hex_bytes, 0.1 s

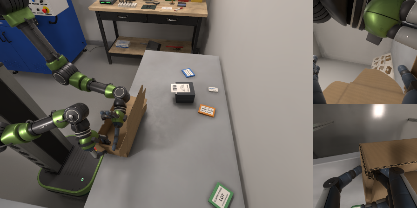R -245 719 341, 38 92 8, 15 -15 98, 8, tips 0 -13 142, 12 13 144, -12 12 145. L -197 585 343, -10 -32 -94, 7 94 -32, 126, tips 0 84 138, 12 -101 129, -12 -101 129. Base. Camera 753, 0 75 66, 100 0 0

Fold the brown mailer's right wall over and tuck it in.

800800800800800800FFF8008277E68007E27F28007DC7EC7FB7BD8128008008000008008137EF800800800800800800800800800
